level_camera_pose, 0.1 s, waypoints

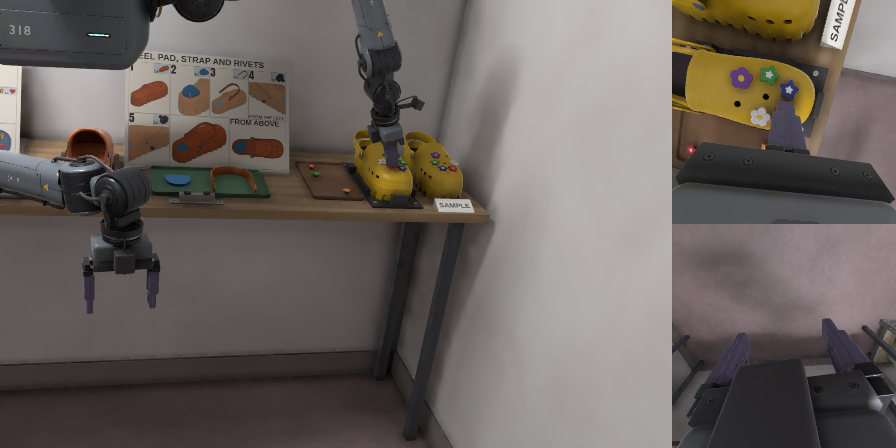R -287 673 1088, 0 100 0, -92 0 -38, 94. L 216 549 1687, 29 91 31, 30 22 -93, 0. Base. Camera 657, 5 40 91, 99 -14 0
R428668522500600500408500462094 L554637672529591531530522407000 B500500500

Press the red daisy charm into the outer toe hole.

L552640672532590531530521407000
